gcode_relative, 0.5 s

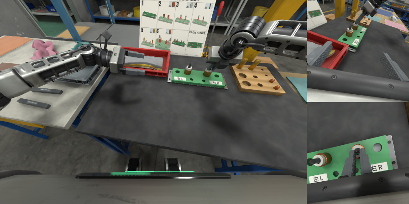R 535 -282 894, 46 -8 -88, -18 -98 0, 11. L 504 51 938, 7 -98 -21, -100 -7 0, 110. Base. Head 0 55. Camera 112 0 1204, 57 0 -82, 0 -100 0

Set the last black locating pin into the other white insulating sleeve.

T1 G91 G1 X-0.1 Y0.0 Z0.6 A0.0 B0.0 C0.0 S28.6
